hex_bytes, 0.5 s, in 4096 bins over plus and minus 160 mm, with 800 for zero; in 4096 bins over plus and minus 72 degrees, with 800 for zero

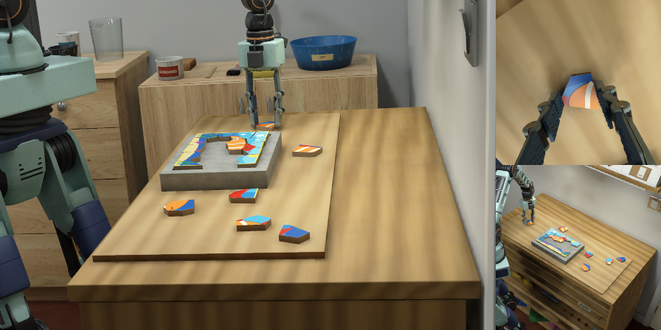R 9 451 1882, 0 100 0, 93 0 -37, 47. Base. Camera 491, -2 29 96, 100 7 0

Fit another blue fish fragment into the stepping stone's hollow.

53283E4FC80C8095E6B9F800800800
